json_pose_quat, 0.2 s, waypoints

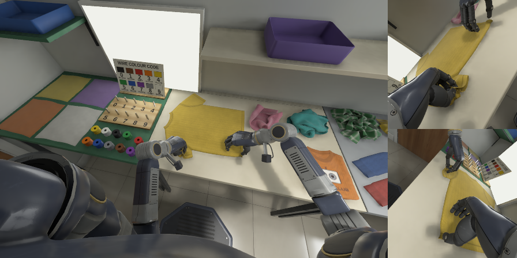R 440 -124 796, 0 0 -100, 21 98 0, 54, tips 15 12 125, 21 82 126, 4 82 126, -13 82 122, -28 85 109. L 384 139 776, 3 -1 -100, -90 43 -3, 0, tips 17 -52 118, 25 -60 126, 4 -54 124, -12 -51 122, -27 -53 109. Base. Head 11 55. Camera 103 13 1411, 56 11 -82, 20 -98 0
{"right": {"position": [0.440, -0.124, 0.796], "rotation": [0.001, -0.106, -0.994, 0.002], "gripper": 0.054, "thumb": [0.015, 0.012, 0.125], "index": [0.021, 0.082, 0.126], "middle": [0.004, 0.082, 0.126], "ring": [-0.013, 0.082, 0.122], "little": [-0.028, 0.085, 0.109]}, "left": {"position": [0.384, 0.139, 0.776], "rotation": [0.009, -0.536, 0.844, -0.013], "gripper": 0.000, "thumb": [0.017, -0.052, 0.118], "index": [0.025, -0.060, 0.126], "middle": [0.004, -0.054, 0.124], "ring": [-0.012, -0.051, 0.122], "little": [-0.027, -0.053, 0.109]}, "base": [0.000, 0.000, 0.000], "head": [0.197, 0.958]}

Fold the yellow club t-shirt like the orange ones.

{"right": {"position": [0.438, -0.123, 0.791], "rotation": [0.001, -0.062, -0.998, 0.002], "gripper": 0.060, "thumb": [0.015, 0.009, 0.125], "index": [0.021, 0.085, 0.126], "middle": [0.004, 0.084, 0.126], "ring": [-0.013, 0.084, 0.122], "little": [-0.028, 0.086, 0.109]}, "left": {"position": [0.383, 0.139, 0.773], "rotation": [0.008, -0.535, 0.845, -0.011], "thumb": [0.020, -0.076, 0.103], "index": [0.019, -0.034, 0.114], "middle": [0.005, -0.044, 0.119]}}
